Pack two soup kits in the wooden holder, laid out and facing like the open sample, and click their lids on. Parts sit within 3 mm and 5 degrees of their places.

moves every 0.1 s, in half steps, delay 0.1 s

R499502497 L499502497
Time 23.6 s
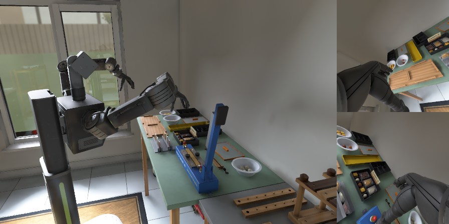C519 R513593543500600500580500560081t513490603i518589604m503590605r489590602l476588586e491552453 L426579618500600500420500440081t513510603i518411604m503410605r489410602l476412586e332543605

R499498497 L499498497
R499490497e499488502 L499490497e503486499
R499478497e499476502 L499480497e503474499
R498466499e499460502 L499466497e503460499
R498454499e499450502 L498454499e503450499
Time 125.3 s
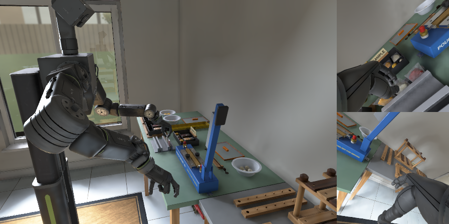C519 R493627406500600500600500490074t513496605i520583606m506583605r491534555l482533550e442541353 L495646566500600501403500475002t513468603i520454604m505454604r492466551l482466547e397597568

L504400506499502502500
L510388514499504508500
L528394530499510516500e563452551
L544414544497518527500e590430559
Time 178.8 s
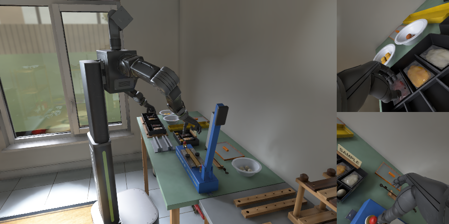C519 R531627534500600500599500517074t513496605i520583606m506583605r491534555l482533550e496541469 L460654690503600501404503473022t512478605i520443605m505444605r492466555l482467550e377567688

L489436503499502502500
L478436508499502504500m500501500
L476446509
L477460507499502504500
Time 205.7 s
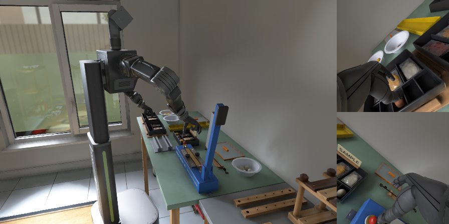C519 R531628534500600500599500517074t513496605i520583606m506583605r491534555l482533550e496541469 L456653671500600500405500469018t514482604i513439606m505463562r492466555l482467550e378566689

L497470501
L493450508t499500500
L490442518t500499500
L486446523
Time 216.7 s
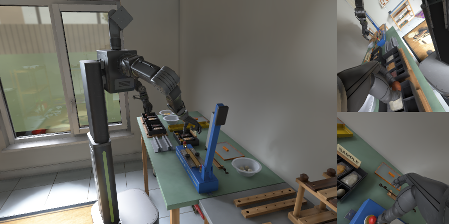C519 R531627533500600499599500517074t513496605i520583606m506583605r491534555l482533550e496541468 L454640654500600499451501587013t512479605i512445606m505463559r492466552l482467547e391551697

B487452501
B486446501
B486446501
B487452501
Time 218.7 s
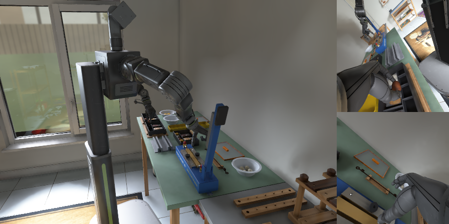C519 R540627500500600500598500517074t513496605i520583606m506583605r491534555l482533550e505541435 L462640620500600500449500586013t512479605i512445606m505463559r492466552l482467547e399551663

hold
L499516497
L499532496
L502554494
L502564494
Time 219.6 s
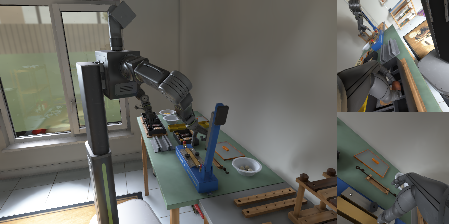C519 R540627500500600500598500517074t513496605i520583606m506583605r491534555l482533550e505541435 L463652619500600500449500586013t512479605i512445606m505463559r492466552l482467547e404558662

hold
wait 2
Lt501497500i500502500
Lt499500500i500501500
Lt500501500i500499500
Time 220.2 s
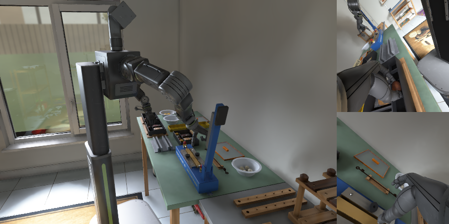C519 R540627500500600500598500517074t513496605i520583606m506583605r491534555l482533550e505541435 L463653619500600500449500586013t512480605i512445606m505463559r492466552l482467547e404559661

Lt500502500i500499500
Lt500502500i500497500
Lt500503500i500497500
Li500495500m500500501r500500501l500500501
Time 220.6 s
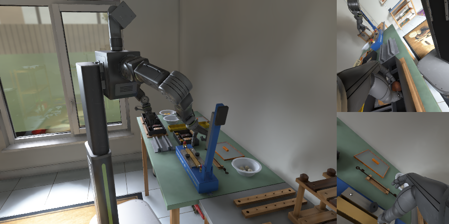C519 R540627500500600500598500517074t513496605i520583606m506583605r491534555l482533550e505541435 L463653619500600500449500586016t512482605i512443606m505463559r492466552l482467547e404559661

Lt501501500m500500502r500500502
Lm500500503
Li500499499m500500502r500500502l500500501
Ll500500501
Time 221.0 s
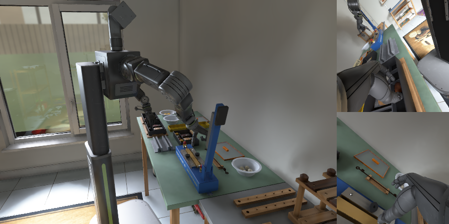C519 R540627500500600500598500517074t513496605i520583606m506583605r491534555l482533550e505541435 L463653619500600500449500586020t512483605i513439606m505463561r492466554l482467548e404559661

Lt500499500l500500502
hold
Lm500500501
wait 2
L498496499
L498488499
L501474503
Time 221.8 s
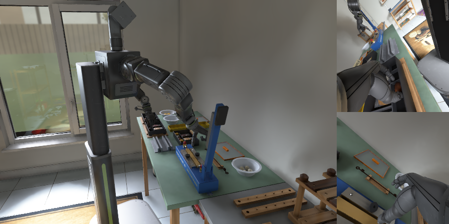C519 R540627500500600500598500517074t513496605i520583606m506583605r491534555l482533550e505541435 L463652619500600500449500586019t513482605i513438605m505463563r492466555l482467550e404559661

L505458504
L514450509
L525452513
L533460515498500499500
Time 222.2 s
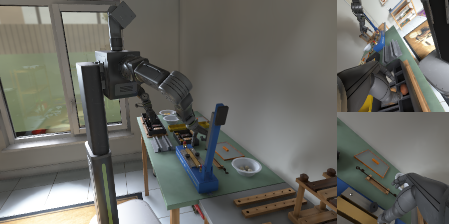C519 R540627500500600500598500517074t513496605i520583606m506583605r491534555l482533550e505541435 L464646620500600500449500586019t513482605i513438605m505463563r492466555l482467550e402556662

L533472515
L526482511
hold
hold
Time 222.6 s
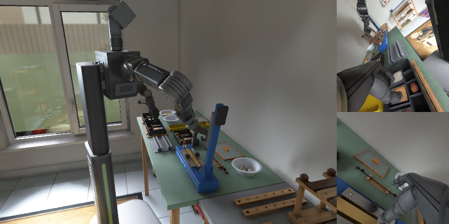C519 R540627500500600500598500517074t513496605i520583606m506583605r491534555l482533550e505541435 L469641622500600499449501586019t513482605i513438605m505463563r492466555l482467550e403554663

hold
hold
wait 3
L498502499502496501500t500493499i500505500e503490503
L496502499502490501500t500489499i500510500
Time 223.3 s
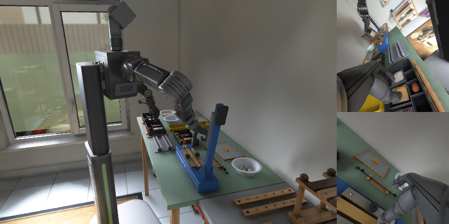C519 R540627500500600500598500517074t513496605i520583606m506583605r491534555l482533550e505541435 L469641622500600499449501586019t513482605i513438605m505463563r492466555l482467550e404554663

L496504499501482503500t500494500i501511501
L494504498501476504500t500497500i500504500
L494506498503468505500t500497500i500504500
L492508497504462508500t500499500i500504499
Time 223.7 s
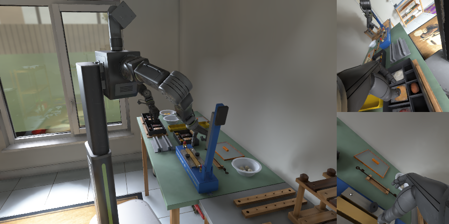C519 R540627500500600500598500517074t513496605i520583606m506583605r491534555l482533550e505541435 L469641622498600500441499581007t513475604i513448606m505463563r492466555l482467550e404553663

L493508496504458508500t500498499i501506499m500500498r500500499l501500498
L493508496504456508500t500499500i500501500m500501500r499500500l501500500
L493508496504454508500t500497499i500502499m500500499r500500499l500500499
L493508496504452508500t500500501i500498501m500500501r500500501l500500501
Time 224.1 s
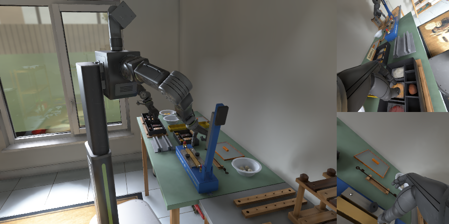C519 R540627500500600500598500517074t513496605i520583606m506583605r491534555l482533550e505541435 L468642622494600502425494565002t513472604i513452605m506463562r492466555l482467550e402553663

L491508495505452510500t500499500i500501500
L493508496505452510500t500499500i500502500m500500498r500500499l500500499
L492508497506452508500t500499500i500499500m499500500r499500500l501500500
L492508497504452508500l501500500
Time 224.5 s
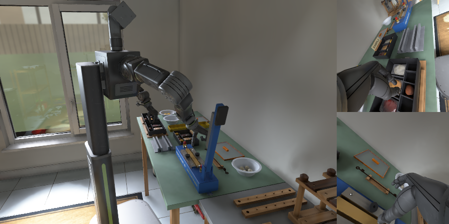C519 R540627500500600500598500517074t513496605i520583606m506583605r491534555l482533550e505541435 L467643621488599502411488544000t513471604i514453605m506463561r492466555l482467550e399556662

L492510497504452508500m500500501r500500501l500500501
L492510497504452508500
L492512497506452508500
L492512497506454508500
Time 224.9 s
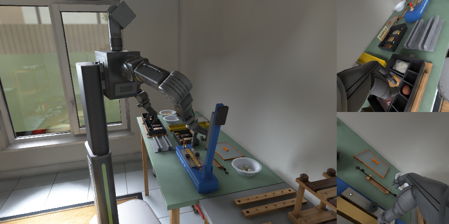C519 R540627500500600500598500517074t513496605i520583606m506583605r491534555l482533550e505541435 L465644621483598500403483518001t513471604i513451605m505463562r492466555l482467550e396559660

L493514496506456508500
L493518496504460508500
L492528497503466505500e511520493
L494536498503476503500e513518494
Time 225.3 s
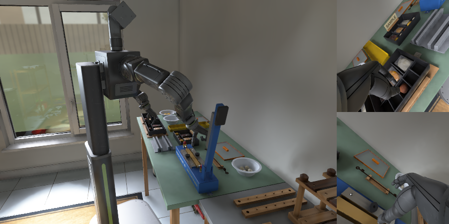C519 R540627500500600500598500517074t513496605i520583606m506583605r491534555l482533550e505541435 L464646620478598498403478494001t513471604i513451605m505463562r492466555l482467550e396564658

L496538499501486503500e511518493
L498534499
L498526499
L498518499500498500500
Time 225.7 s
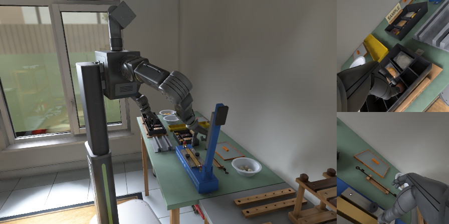C519 R540627500500600500598500517074t513496605i520583606m506583605r491534555l482533550e505541435 L464652620477597497404477486001t513471604i513451605m505463562r492466555l482467550e398567657

L498510499500490500500
L497506501500480500500
L497504501500472500500
L497502501501470498500
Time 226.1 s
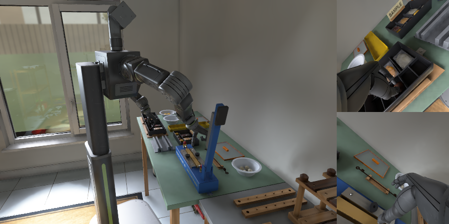C519 R540627500500600500598500517074t513496605i520583606m506583605r491534555l482533550e505541435 L464653620477597495405477480001t513471604i513451605m505463562r492466555l482467550e398569656

L496502501501476498500
hold
L497500501
L498496499
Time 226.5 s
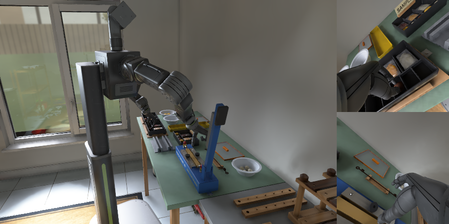C519 R540627500500600500598500517074t513496605i520583606m506583605r491534555l482533550e505541435 L464653620479597493408477468002t512471604i513451605m505463562r492466555l482467550e397570655

L498480499
L497464501
L500450513503500491500
L502448526506500481500
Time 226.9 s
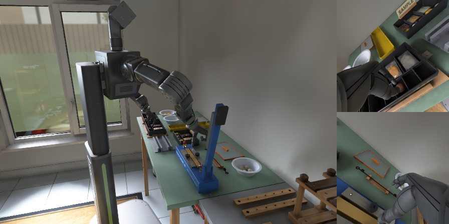C519 R540627500500600500598500517074t513496605i520583606m506583605r491534555l482533550e505541435 L464650620479597493408478468002t513471604i513451605m505463562r492466555l482467550e397569656

L504454537509500472500
L504464539510502470500
L503476535509502473500
L503484528507500479500
